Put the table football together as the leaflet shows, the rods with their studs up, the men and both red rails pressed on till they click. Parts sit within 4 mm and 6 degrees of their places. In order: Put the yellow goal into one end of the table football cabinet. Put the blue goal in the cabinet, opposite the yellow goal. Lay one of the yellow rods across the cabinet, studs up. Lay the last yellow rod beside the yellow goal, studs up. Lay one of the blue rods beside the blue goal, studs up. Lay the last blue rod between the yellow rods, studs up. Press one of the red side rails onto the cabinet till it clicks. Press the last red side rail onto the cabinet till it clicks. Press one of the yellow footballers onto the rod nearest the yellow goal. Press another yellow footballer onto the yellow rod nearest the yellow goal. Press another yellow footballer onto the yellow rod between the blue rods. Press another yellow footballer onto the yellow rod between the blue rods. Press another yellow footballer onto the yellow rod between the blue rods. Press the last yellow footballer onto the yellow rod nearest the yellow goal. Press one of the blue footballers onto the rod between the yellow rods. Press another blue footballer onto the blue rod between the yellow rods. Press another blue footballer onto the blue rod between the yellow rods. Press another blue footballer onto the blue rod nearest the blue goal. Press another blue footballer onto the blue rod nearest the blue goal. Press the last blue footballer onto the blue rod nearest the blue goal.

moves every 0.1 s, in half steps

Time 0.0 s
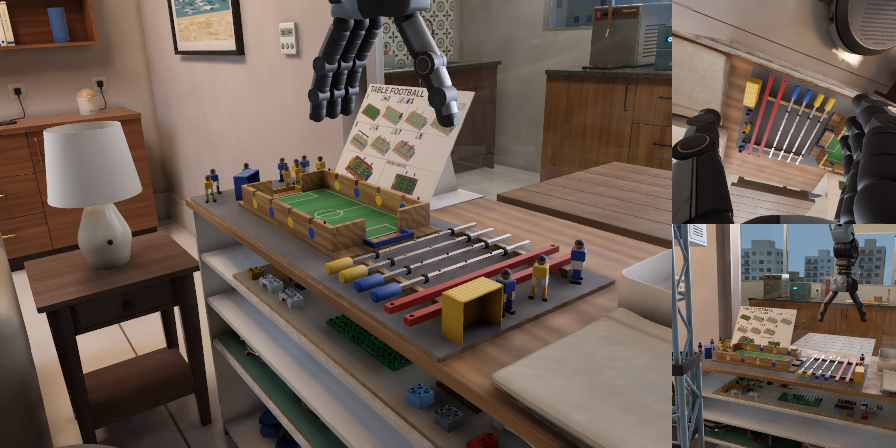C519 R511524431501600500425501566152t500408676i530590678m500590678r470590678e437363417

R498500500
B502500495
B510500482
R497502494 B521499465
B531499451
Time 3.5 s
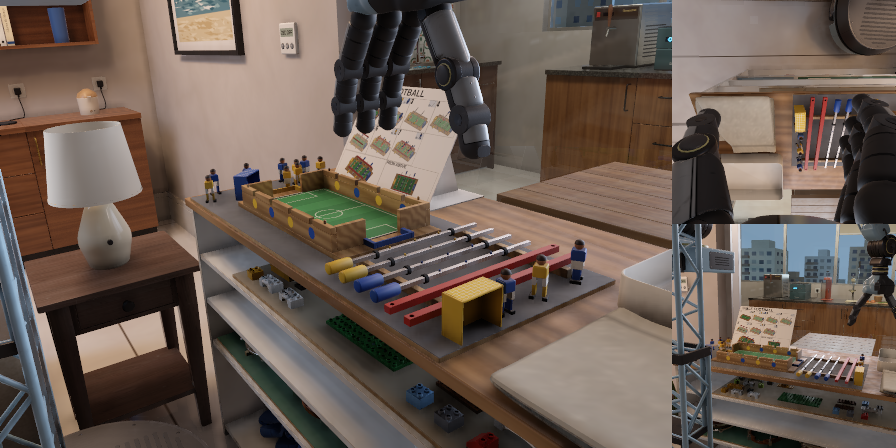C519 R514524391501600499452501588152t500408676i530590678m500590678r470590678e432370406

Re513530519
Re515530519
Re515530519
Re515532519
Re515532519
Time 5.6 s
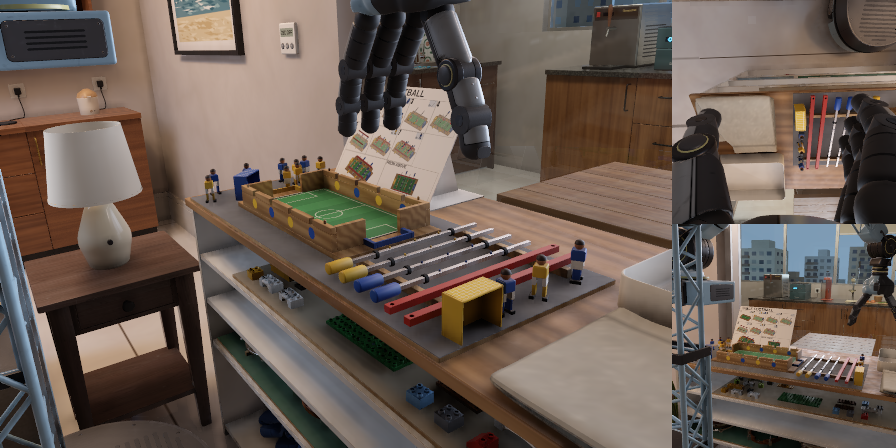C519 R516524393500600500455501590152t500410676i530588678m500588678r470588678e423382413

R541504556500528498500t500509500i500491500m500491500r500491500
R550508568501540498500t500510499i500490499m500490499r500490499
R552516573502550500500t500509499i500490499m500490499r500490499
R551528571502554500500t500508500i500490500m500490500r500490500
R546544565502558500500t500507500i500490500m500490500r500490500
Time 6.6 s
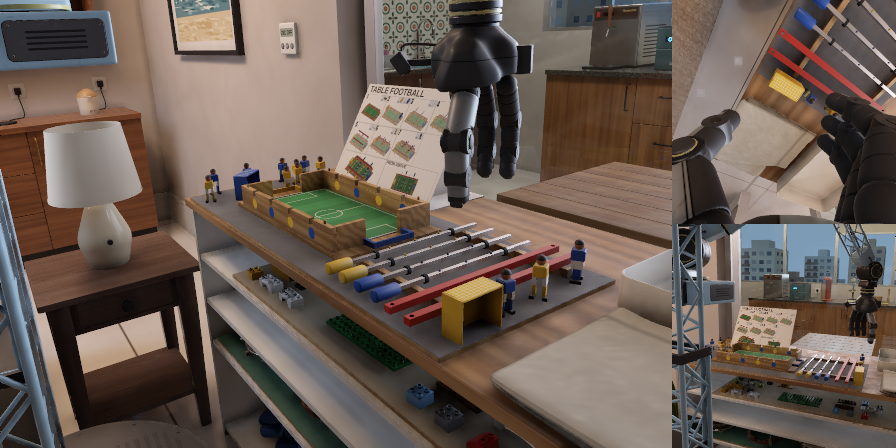C519 R538547421502600501551498586101t500434676i530558678m500558678r470558678e452392433

R504592509501558498500t500509500
R501594506501556498500t500501500i500497500m500497500r500497500
R499594502503550497500t500513500i500491500m500491500r500491500
R498590500502542500500t500501500i500499500m500499500r500499500
R497574497502530500500t500503500
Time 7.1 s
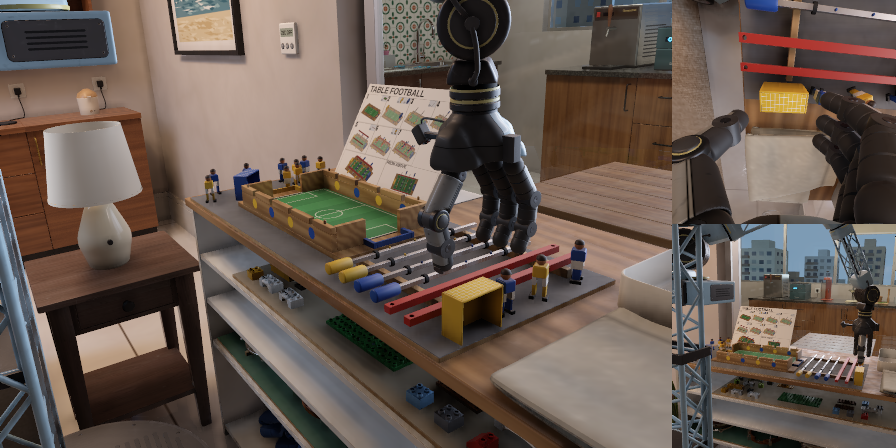C519 R539572423503600502584496555086t500443676i530552678m500552678r470552678e464407436

R498552499501518498500
R496526499500508498500
hold
hold
hold
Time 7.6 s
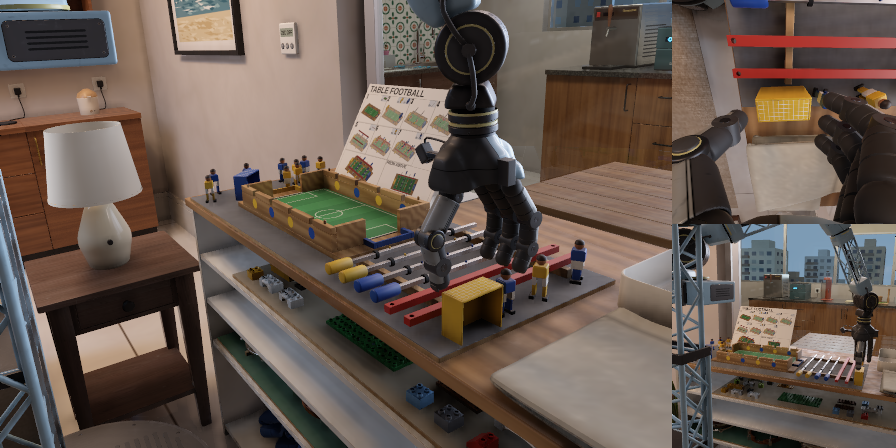C519 R539577423504600502586495550089t500442676i530554678m500554678r470554678e467412437

hold
hold
R498500499
R495500497
hold
hold
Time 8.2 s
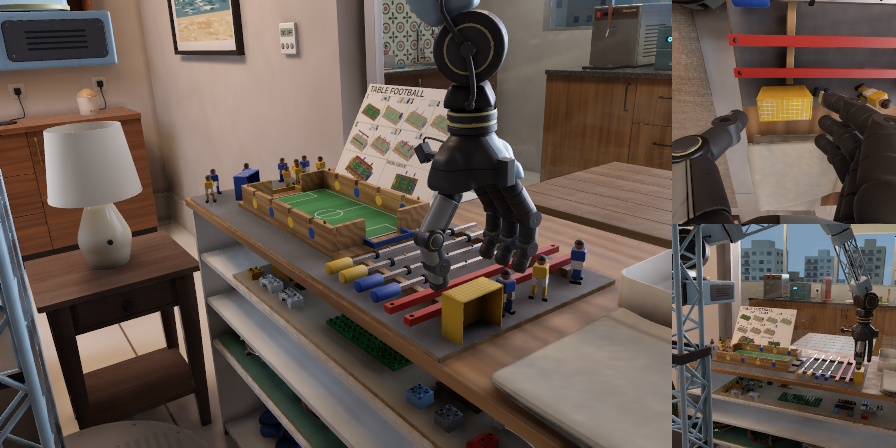C519 R538576422504600502586495550089t500442676i530554678m500554678r470554678e466412436

hold
R496520499500502500500
R496540499
R496548499
R496538499
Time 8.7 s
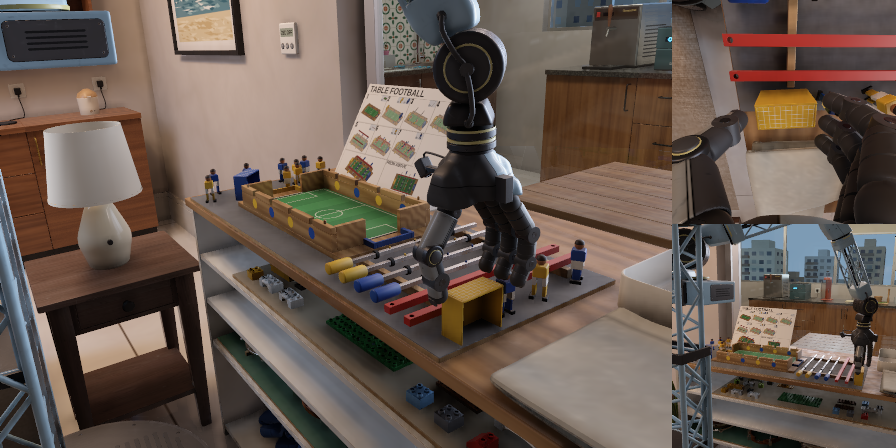C519 R538583423504600502587496549089t500442676i530554678m500554678r470554678e468417436

R496522499
hold
hold
hold
Rt500503500i500496500m500496500r500496500
Rt500507500i500493500m500493500r500493500
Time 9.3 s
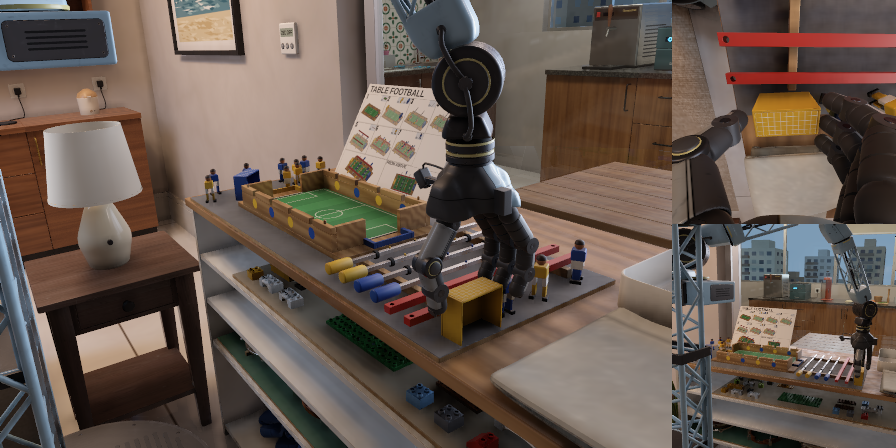C519 R538585423504600502587495549088t500443676i530554678m500554678r470554678e469419436

Rt500510500i500490500m500490500r500490500
Rt500510500i500495500m500495500r500495500
Rt500499500i500495500m500501500r500495500
Rt500504500i500499500m500496500r500499500
Rt500509499i500496500m500492500r500496500
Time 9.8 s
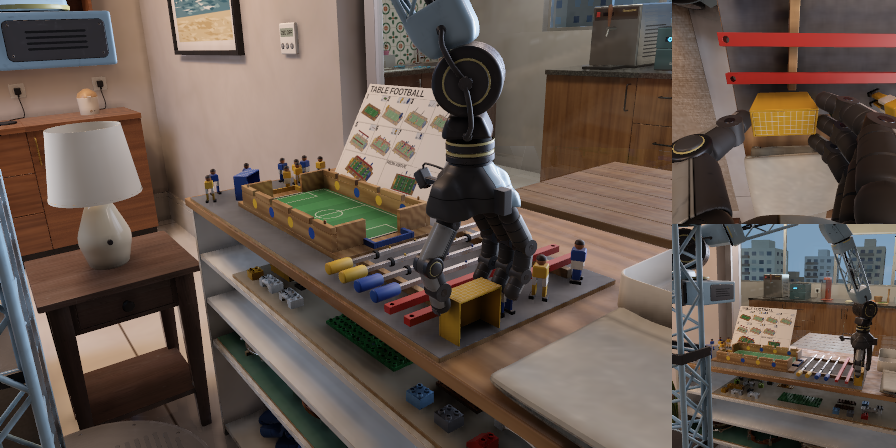C519 R538586423504600502587495549079t500448676i530545678m500550678r470545678e469419436

Rt500515498i500494499m500490499r500495499
R498486499m500490499
R498462500t500516498i500492499m500486499r500494499
R493434512m500484499r500495500
R481412532502502500500
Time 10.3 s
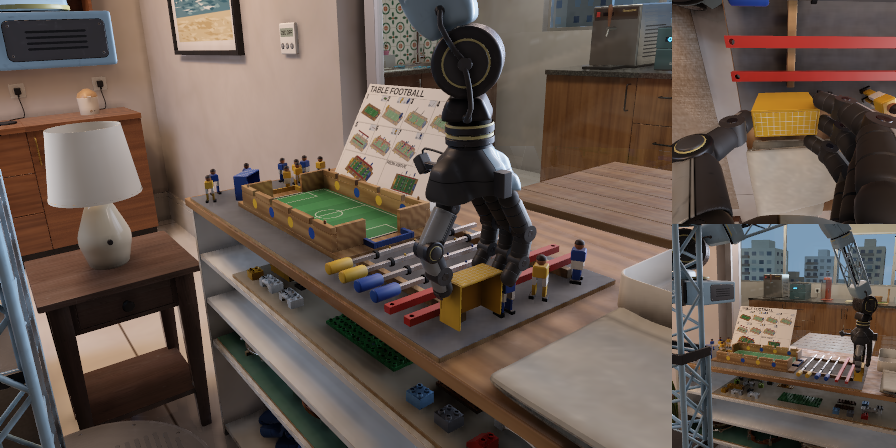C519 R538578423504600502587495549076t500452676i530542678m500551678r470538677e467412437

R469412557m500483498
R457430583502500500500t500513498i500498500m500486499
R450456604t500511498i500499500m500487499r500501500
R446474611500500500500t500510499i500500501m500488499r500502500
R444488613t500508499
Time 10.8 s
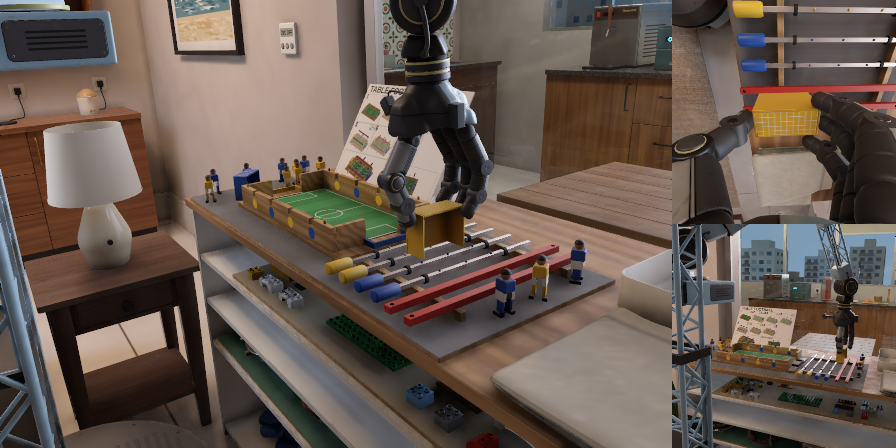C519 R527562446506600503587494549076t500453676i530541678m500552678r470537677e461392451

R444494613502500500500t500507499m500488499r500502500
R445500613m500486498
R444500611502502500500i500499499m500484498
R443502614502502500500t500509499
R445500613502500500500t500510499
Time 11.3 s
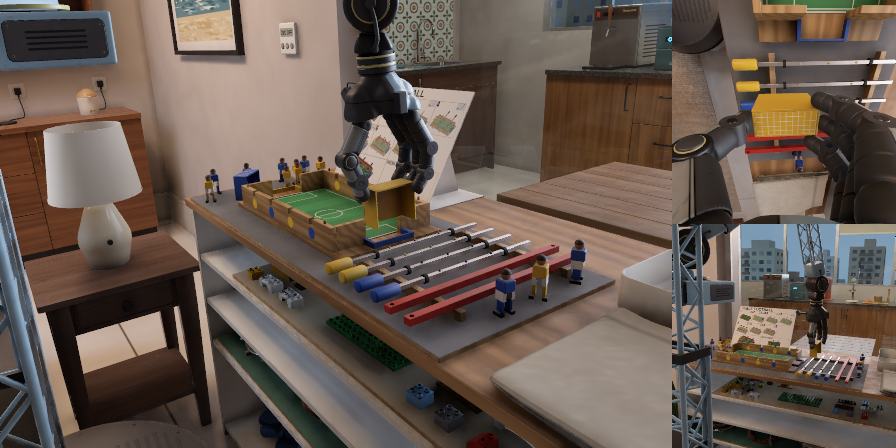C519 R513561477507600503587492548076t500452676i530540678m500551678r470539677e460383471

R444500611t500512499i500499500m500484499r500499500
R446500611502500500500m500483498
R445500613t500513498i500498500m500482498r500498500
R445502613502500500500
R445502613501500498500m500485499
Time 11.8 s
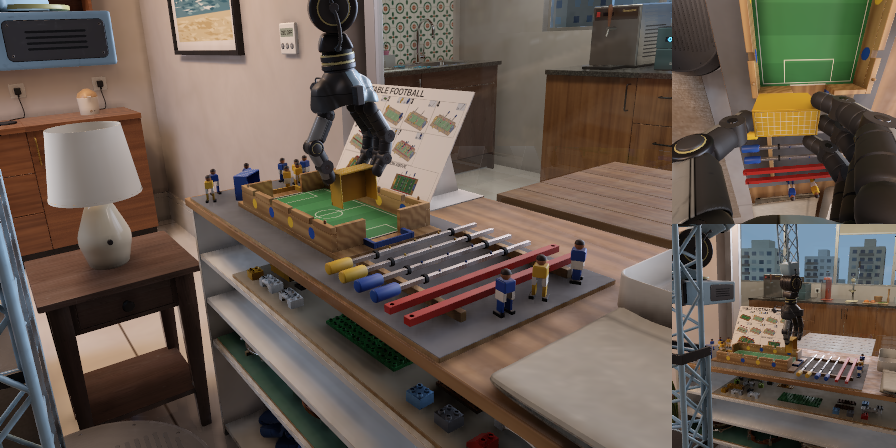C519 R499561507508600505587491548076t500452676i530540678m500551678r470537677e458379494

R445502613501500498500t500511499i500499500m500487499
R445500613t500510499r500501500
R446500613502500500500t500509499m500487499
R445502613502500500500i500499500
R445502613501500498500m500485498
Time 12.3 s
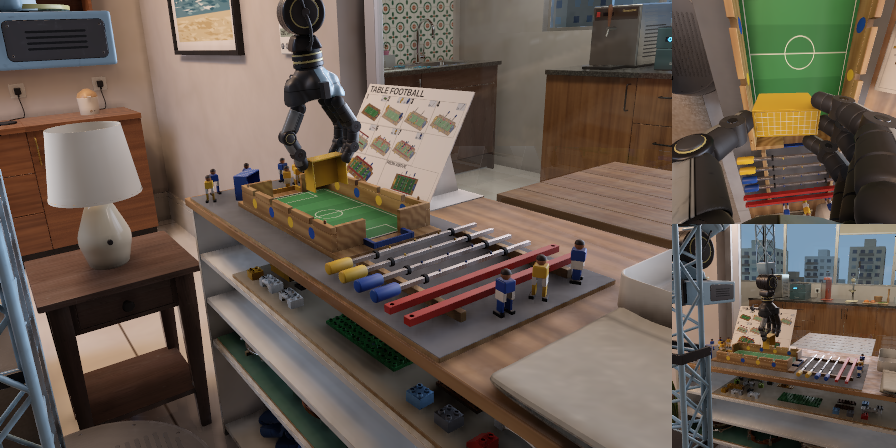C519 R485561538509599506587489547076t500452676i530540678m500552678r470538677e452378521

R446500611501500498500m500484498
R445500609
R447502607502500500500m500486499
R447502609501500498500
R449502608
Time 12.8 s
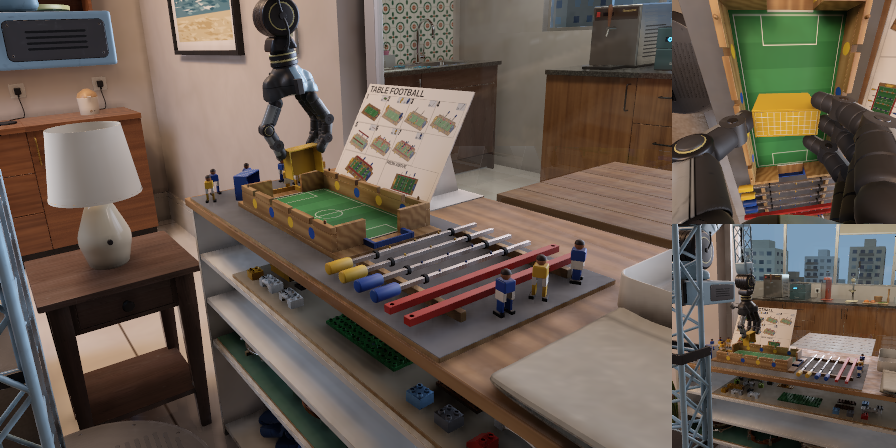C519 R471561568511599506587488547076t500452676i530540678m500552678r470538677e438378547

R447502609501500498500m500484498
R449506606
R449512608
R453520597t500510499m500486499
R466528567501500498500
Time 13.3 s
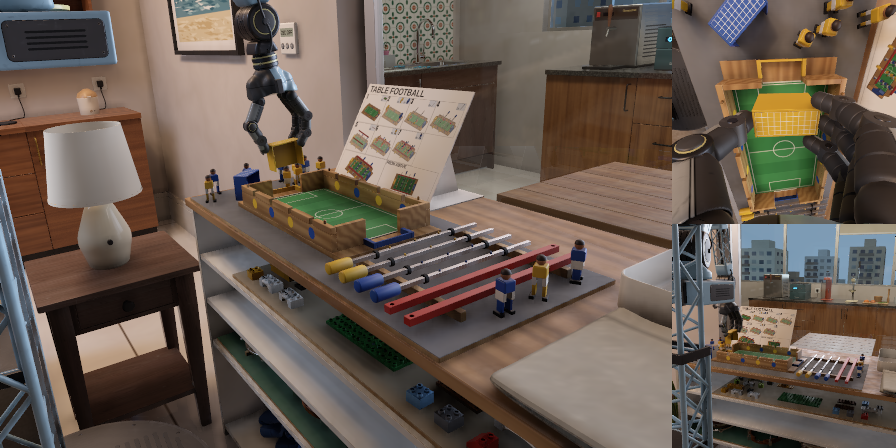C519 R458564596511599506587487547076t500452676i530540678m500551678r470538677e419383569

R482528536
R493518512502500500500m500484498
R497506503
hold
Rm500486499
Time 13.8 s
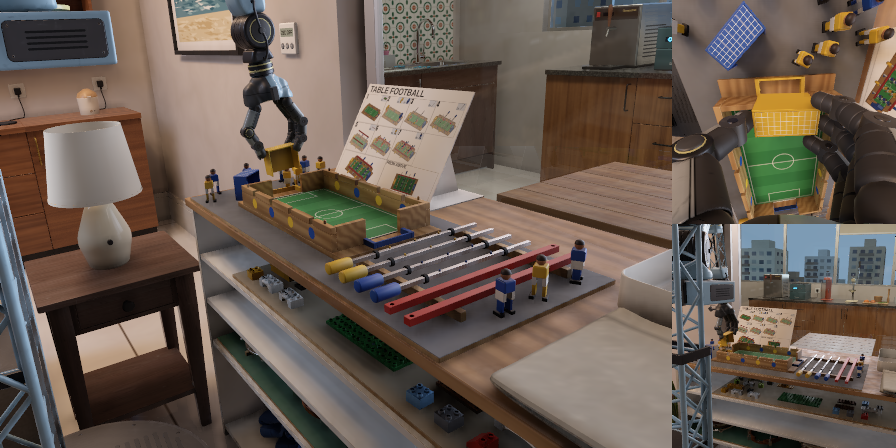C519 R455567601512599507587486546076t500452676i530540678m500551678r470538677e417386574

R500502498
R500506500504498501500
R500510502507496502500m500484498
R500510500
R500508500
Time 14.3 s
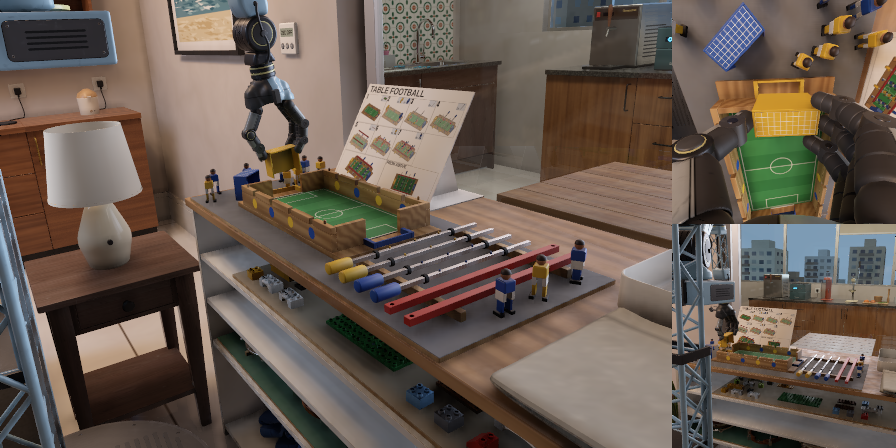C519 R456569602511599510587485548076t500452676i530540678m500551678r470538677e423387571

R494510501m500486499
R495510497
R497508495
R495506495m500484498
R498506499497500503500
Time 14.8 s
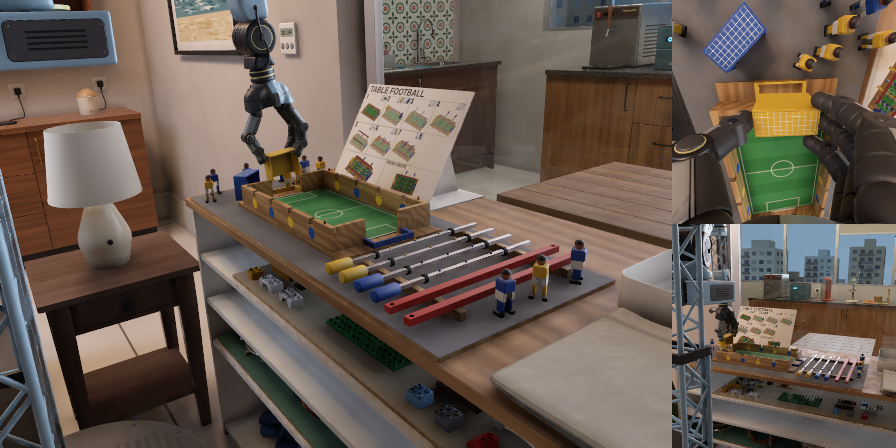C519 R455571601511599510587486548076t500452676i530540678m500552678r470538677e424389572

R502506501496500507500
R505510503494500510500m500486499
R505516503494500510500
R502524501496500507500
R500526502
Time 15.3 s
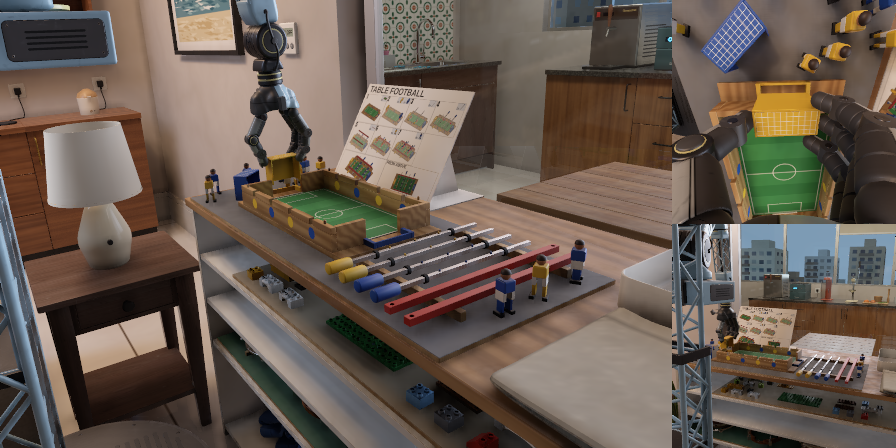C519 R456574602504600506587494548076t500452676i530540678m500552678r470538677e426393573

R498524500t500509499m500484498
R498518499
R498510500
Rm500486498
hold
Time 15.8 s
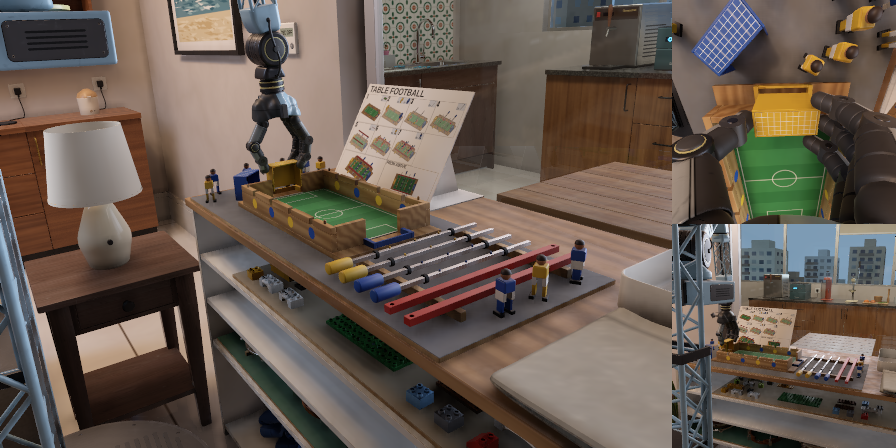C519 R457578602503600506587494548076t500452676i530540678m500551678r470538677e428396575

hold
R500504498
R500508498498500500500
R498514499
R496516499
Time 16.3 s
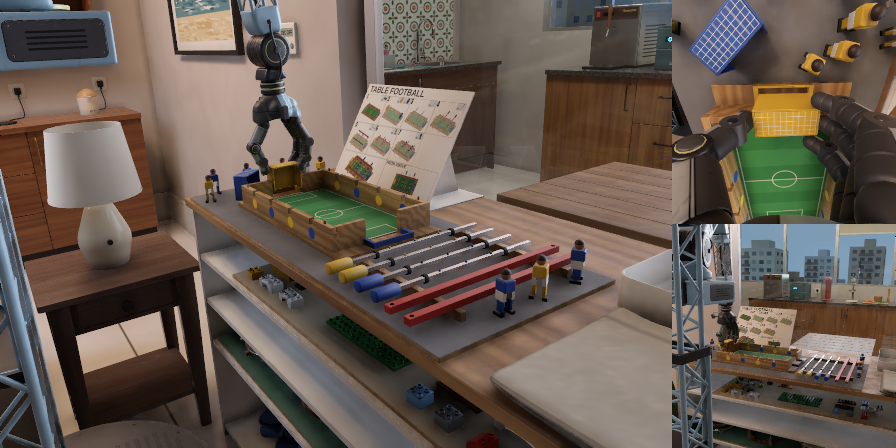C519 R457579602503600505587495548076t500452676i530540678m500552678r470538677e428397576

R496514501
R499508502
R497506503
R496506501
R496506499
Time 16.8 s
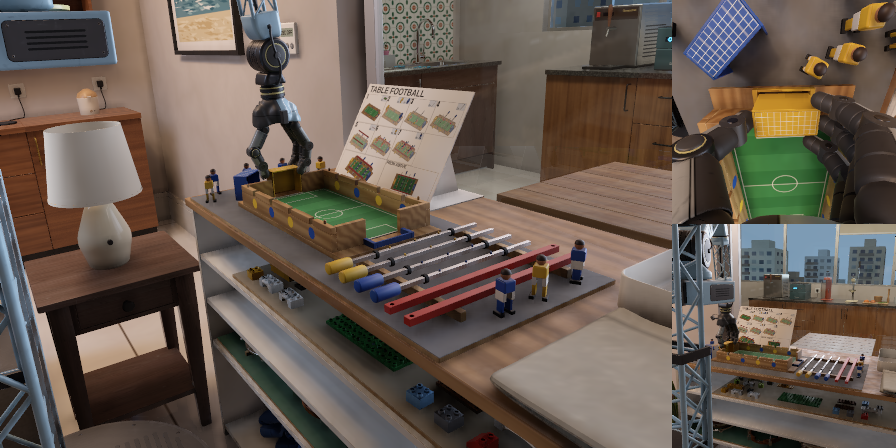C519 R456582603503600505587495548076t500452676i530540678m500552678r470538677e429399577

R498508499
hold
hold
hold
R500486498
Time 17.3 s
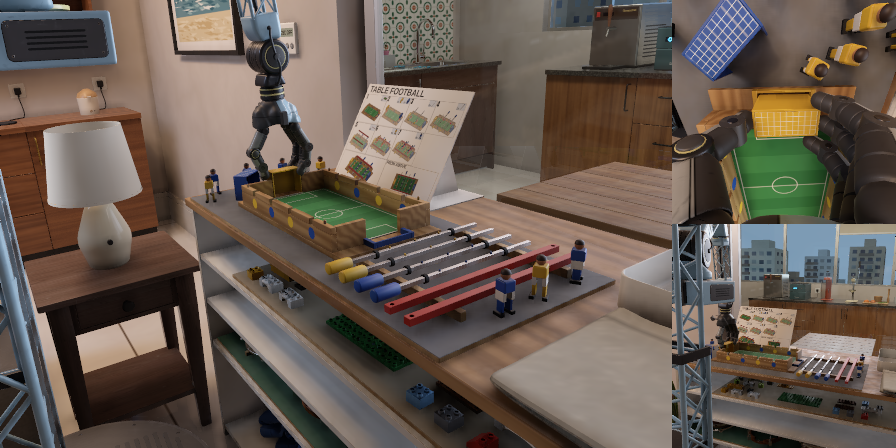C519 R456582603503600505587495548076t500452676i530540678m500551678r470538677e429400577

R500470498
R498474499
hold
hold
hold
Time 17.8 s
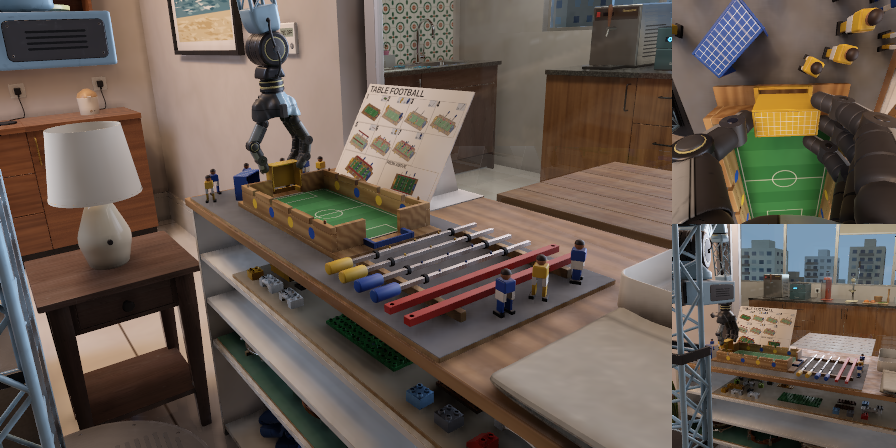C519 R456578603503600505587495548076t500452676i530540678m500551678r470538677e427396576

R498504499
R498508499500500502500
R500514498
R500518498
R496514501
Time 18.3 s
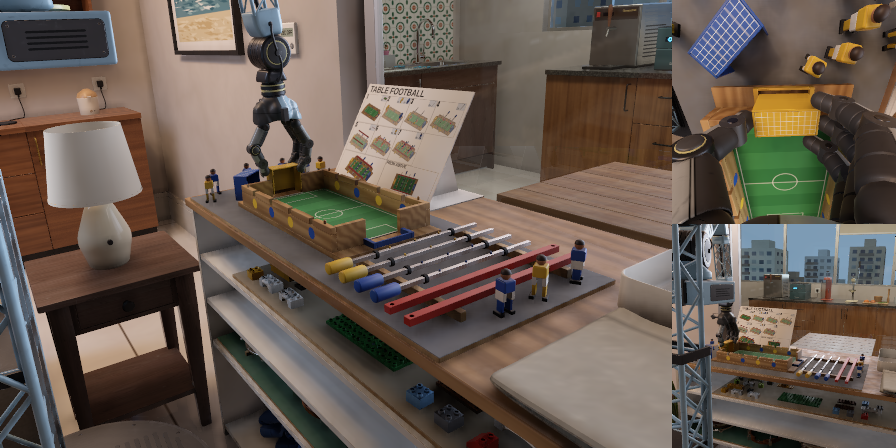C519 R456581603502600505588496548076t500452676i530540678m500551678r470538677e429398576

R495508503
R497506503
R496506501
R498506500
R498508499
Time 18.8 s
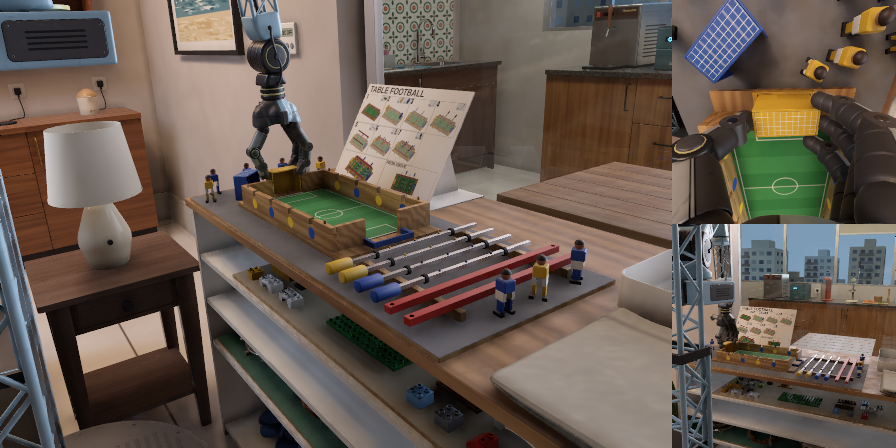C519 R456582604502600505587496548076t500452676i530540678m500551678r470538677e429400577

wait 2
R498502499
hold
Rt500507499i500500501m500489499
Rt500502500i500500501m500496500
Rt500499500i500500499m500501500
Ri500501499r500501500
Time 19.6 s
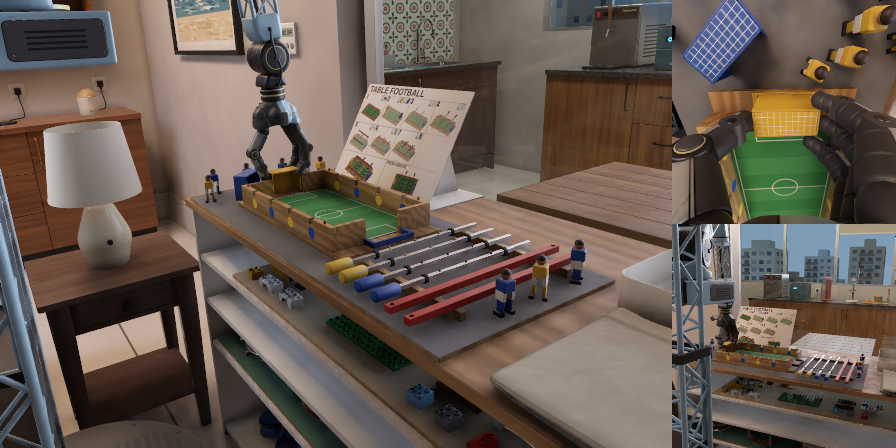C519 R456583604502600505587496548079t500451676i530541678m500553678r470538677e430400577

Rt500499500m500501500r500502500
Rt500499500i500502500m500501500
Rt500497500i500504500m500503500r500504500
Rt500493500i500509500m500507500r500509500
Rt500491500i500513501m500509500r500516501
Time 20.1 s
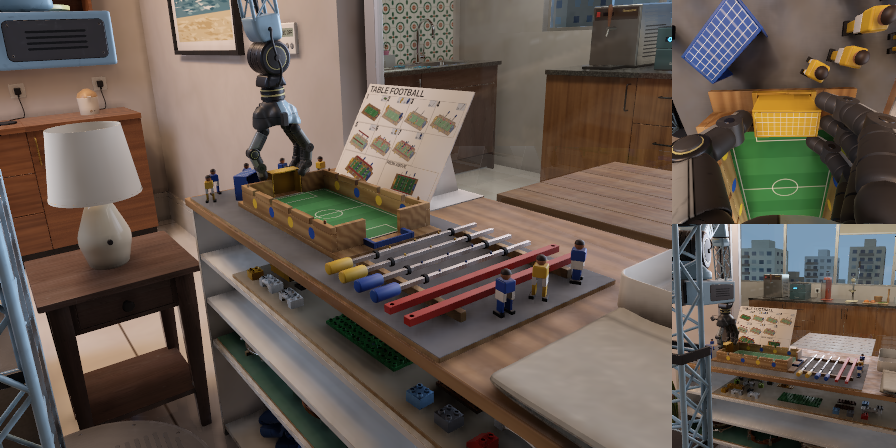C519 R456583604502600505587496548088t500447676i530547677m500558678r470544677e430400577

Rt500491500i500513501m500508500r500515501
Rm500504500r500511500
Rt500497500m500501500r500505500
R498498499m500499500
R498478499500492500500m500498500
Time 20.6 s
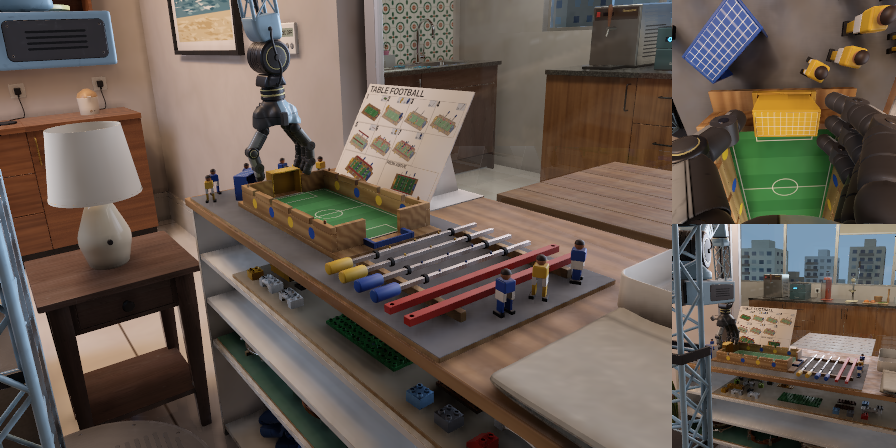C519 R456582604502600505587496549099t500440676i530557678m500563678r470558678e430400577

R492454502500482500500m500497500
R475436508498466499500m500497500
R453430516496450499500m500496500
R428450525494440500500
R415480530494438500500
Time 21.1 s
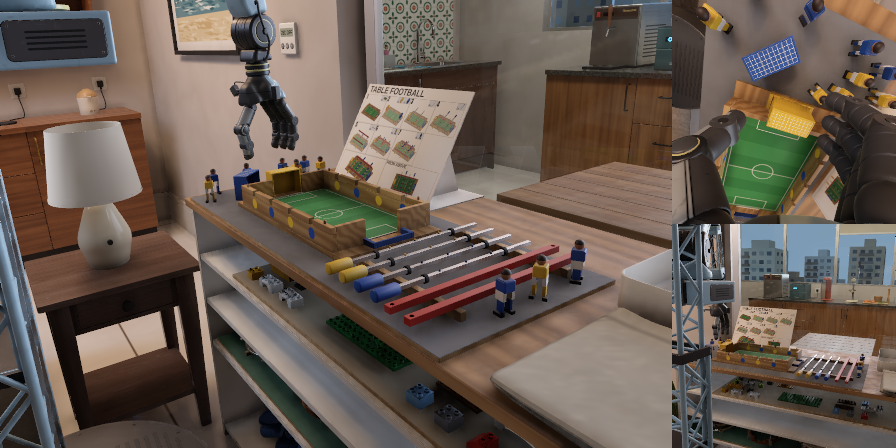C519 R445568608501600503561497579095t500440676i530558678m500558678r470558678e418388575

R411516531494442500500
R421538529496448501500
R449548517496462501500
R479544505498478500500
R494528501500490500500
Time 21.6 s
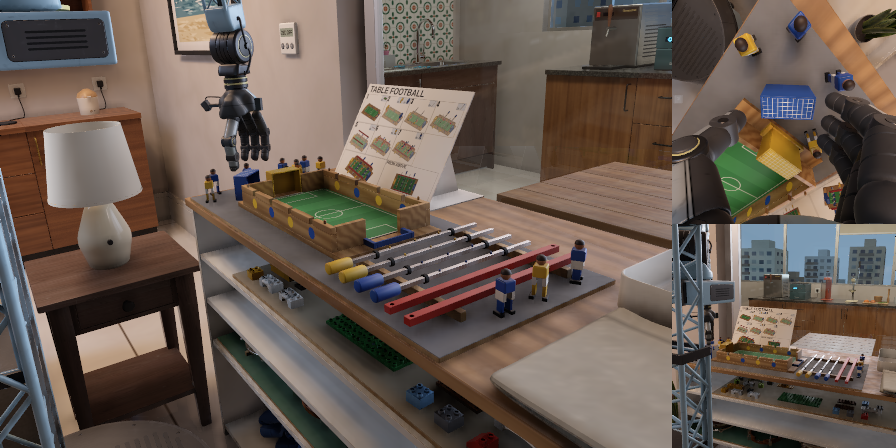C519 R431577613501600499529500596095t500440676i530558678m500558678r470558678e410394584

hold
hold
hold
R496520499
R494538501502500500500
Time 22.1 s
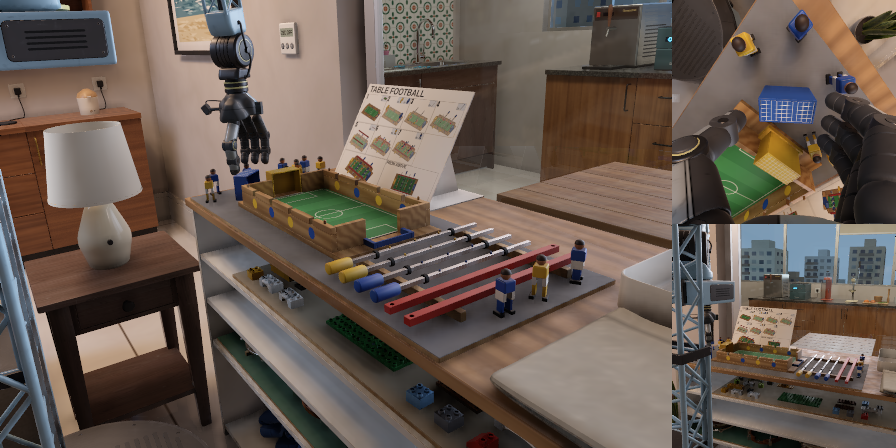C519 R431580613501600500529500596095t500440676i530558678m500558678r470558678e411396585

R496544501
R498534500
R497520497
R498508499
hold
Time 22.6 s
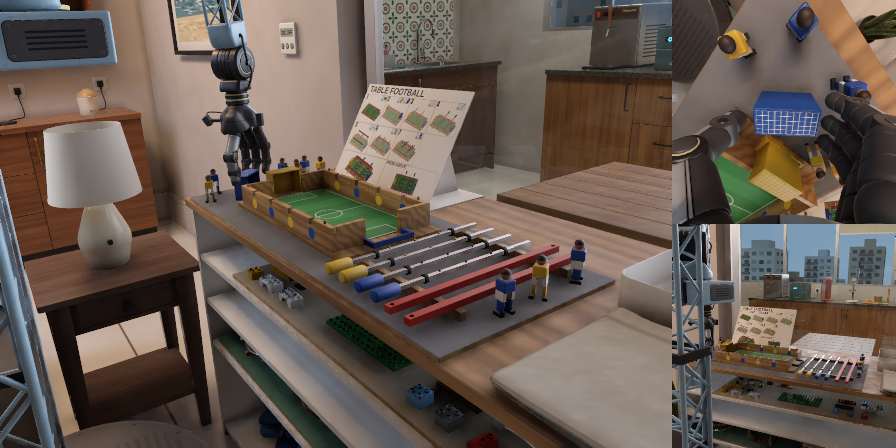C519 R431586613501600501529499596095t500440676i530558678m500558678r470558678e413403589

hold
Rt500501500i500499500m500498500r500498500
Rt500504500i500495500m500494500r500495500
Rt500508500i500492500m500491500r500491500
Rt500510500i500489500m500489500r500489500
Rt500509500i500490500m500495500r500495500
Rt500504500i500495500m500501500r500495500
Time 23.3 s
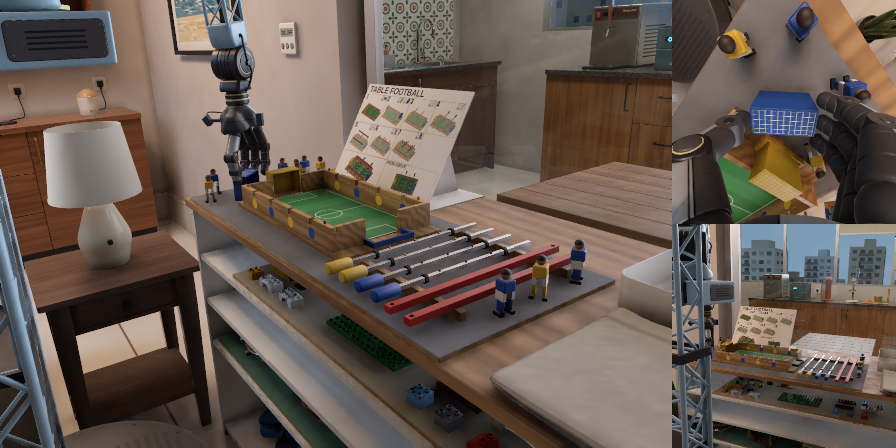C519 R431586613501600501529499596078t500448676i530546678m500550678r470548678e413403589

Rt500500499i500500499m500499500r500499500
Rt500504500i500499500m500494500r500497500
Rt500510499i500496499m500490499r500495499
Rt500515498i500494499m500490499r500493499
R498498499
